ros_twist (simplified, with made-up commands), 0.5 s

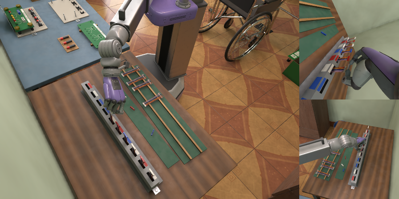R 563 665 925, 45 14 -88, -15 99 8, 3, tips 18 30 104, 18 65 105, 7 33 70, -8 29 64, -17 31 57. Base. Camera 651 1084 1593, -30 -50 -81, -90 43 7

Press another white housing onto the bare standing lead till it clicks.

twist: {linear: {x: 0.005, y: 0.000, z: -0.018}, angular: {x: 0.06, y: -0.39, z: 0.01}}
gripper: {position: 0.000}
thumb: {thumb_x: 0.000, thumb_y: 0.000, thumb_z: 0.000}
index: {index_x: 0.000, index_y: 0.000, index_z: 0.000}
middle: {middle_x: 0.000, middle_y: 0.000, middle_z: 0.000}
ring: {ring_x: 0.000, ring_y: 0.000, ring_z: 0.000}
little: {little_x: 0.000, little_y: 0.000, little_z: 0.000}
cmd_vel: {linear: {x: 0.000, y: 0.000}, angular: {z: 0.000}}
